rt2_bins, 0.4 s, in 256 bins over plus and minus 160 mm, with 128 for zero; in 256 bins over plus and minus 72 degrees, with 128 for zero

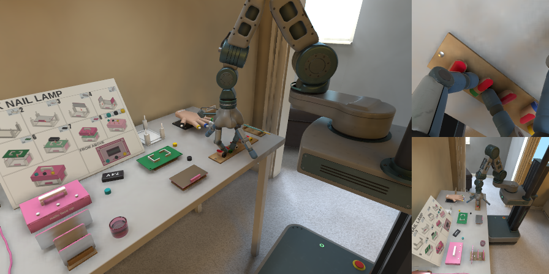R 428 111 24, -6 3 -100, -19 -98 -2, 14, tips 0 -17 157, 125 0 138, 0 16 157, -124 0 138. Base. Camera -12 731 468, 59 -66 -46, -75 -66 -3

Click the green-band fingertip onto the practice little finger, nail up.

0 128 128 128 128 128 128 255 128 135 124 127 128 129 128 118 122 129 128 129 128 128 128
